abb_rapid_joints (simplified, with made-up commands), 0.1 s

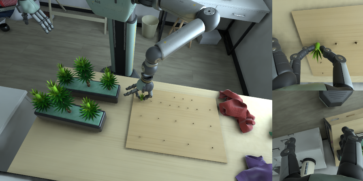R joints 154 62 -133 135 -83 29 64, 371 -318 252, 0 0 -100, 0 100 0, 126, tips 0 -75 145, 23 74 147, 0 74 147, -23 74 147. L joints 106 65 -123 114 -64 -8 49, 479 359 36, 15 0 -99, -4 100 0, 11, tips 0 14 145, 23 -102 130, 0 -15 146, -23 -100 132. Torso joints 698. Base. Camera 941 411 805, -54 -11 -84, -31 95 8
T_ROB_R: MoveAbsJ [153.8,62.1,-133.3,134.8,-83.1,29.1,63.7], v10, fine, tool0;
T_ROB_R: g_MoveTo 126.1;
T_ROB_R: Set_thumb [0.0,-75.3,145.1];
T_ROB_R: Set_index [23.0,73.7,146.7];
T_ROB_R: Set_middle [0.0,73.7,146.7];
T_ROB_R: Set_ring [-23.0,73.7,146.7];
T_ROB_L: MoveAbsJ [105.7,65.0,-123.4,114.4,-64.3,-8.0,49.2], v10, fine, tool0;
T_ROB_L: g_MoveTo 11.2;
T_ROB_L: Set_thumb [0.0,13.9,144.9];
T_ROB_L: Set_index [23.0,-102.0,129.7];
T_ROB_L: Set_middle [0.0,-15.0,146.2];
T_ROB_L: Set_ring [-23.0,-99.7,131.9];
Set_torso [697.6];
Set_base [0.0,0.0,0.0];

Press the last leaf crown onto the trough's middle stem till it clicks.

T_ROB_R: MoveAbsJ [153.8,62.1,-133.3,134.9,-83.1,29.1,63.8], v10, fine, tool0;
T_ROB_R: Set_index [23.0,73.6,146.8];
T_ROB_R: Set_middle [0.0,73.6,146.8];
T_ROB_R: Set_ring [-23.0,73.6,146.8];
T_ROB_L: MoveAbsJ [108.0,66.3,-122.1,116.5,-67.3,-6.9,50.4], v100, fine, tool0;
T_ROB_L: g_MoveTo 0.0;
T_ROB_L: Set_thumb [0.0,4.4,140.4];
T_ROB_L: Set_index [23.0,-96.6,134.1];
T_ROB_L: Set_middle [0.0,0.5,139.5];
T_ROB_L: Set_ring [-23.0,-93.6,136.4];
Set_base [-0.1,-0.1,0.0];
